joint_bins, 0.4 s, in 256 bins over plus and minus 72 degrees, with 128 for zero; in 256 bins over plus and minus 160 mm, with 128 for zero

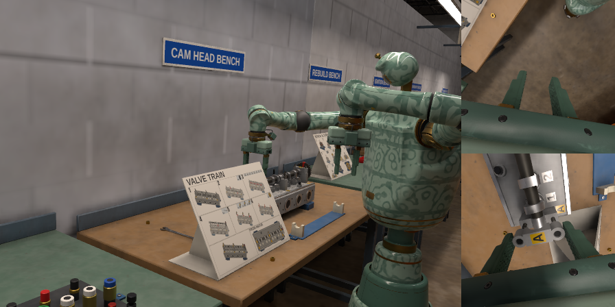R joints 89 10 -77 56 -142 119 139, 589 -87 214, 0 0 -100, -71 70 0, 73. L joints 128 66 -112 106 -114 115 -105, 433 363 316, 0 0 -100, -97 26 0, 36. Torso joints 368. Base. Camera 943 1445 534, -16 -97 -16, -99 15 6

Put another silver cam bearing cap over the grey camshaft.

125 128 128 128 127 125 130 146 128 128 128 128 128 128 128 83 128 128 128 128
